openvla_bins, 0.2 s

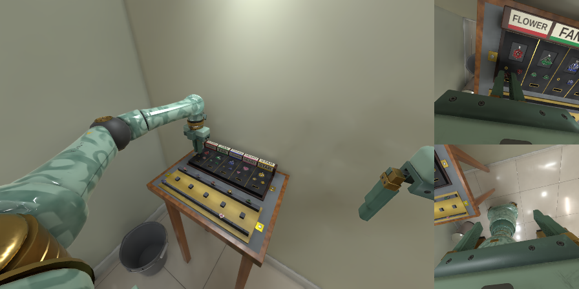R 294 127 209, 0 83 55, 84 30 -45, 110. L -89 25 677, 0 84 55, 84 30 -45, 12. Base. Head 32 34. Camera 435, 0 -83 -55

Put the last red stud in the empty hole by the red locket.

128 128 128 128 128 128 255 128 129 130 128 128 128 10 128 128 128 128 128
